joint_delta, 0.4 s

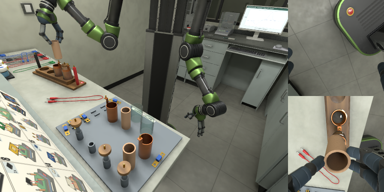R joints 59 6 132 33 -110 145, 318 -516 1112, -1 0 -100, -100 8 1, 32, tips 0 -24 145, 12 24 146, -12 25 147. L joints 46 -12 69 -1 -106 0, 165 314 675, -11 -9 -99, -69 -71 14, 126, tips 0 75 145, 12 -74 147, -12 -74 147. Torso joints 733. Base. Camera 922 225 1337, -79 -26 -56, -35 93 6

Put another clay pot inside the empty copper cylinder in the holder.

R495498507497499504485t500511497i500490497m500489497 L504505493498501496500 B480445500
